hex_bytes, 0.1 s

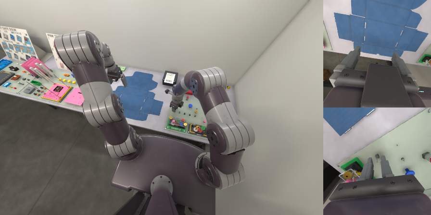R 100 706 390, 0 100 -1, 56 0 83, 24. L -288 541 495, 0 100 0, 97 0 -24, 94. Base. Camera 753, 0 87 50, 100 0 0

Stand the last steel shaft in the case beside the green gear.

8007FE805800800800DD8800800800800800800000800800800
